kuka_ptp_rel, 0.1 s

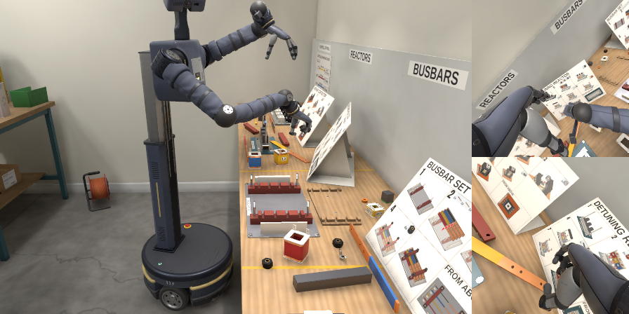R joints 52 12 -58 77 41 -64 12, 615 28 973, 0 -1 -100, 78 63 -1, 27, tips 16 18 107, 16 76 107, 6 44 74, -10 40 66, -22 39 60. L joints 115 18 -81 98 79 -97 78, 512 -2 1338, 0 0 -100, -100 0 0, 96, tips 15 12 123, 21 -106 124, 4 -106 125, -13 -107 122, -28 -104 102. Torso joints 819. Base. Camera 727 -1565 1464, -24 90 -36, 97 26 -1

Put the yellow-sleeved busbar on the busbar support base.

R: PTP_REL {A1 -0.49, A2 -0.64, A3 -1.69, A4 -2.75, A5 -0.03, A6 3.10, A7 -0.15}
R: GRIP(26.8)
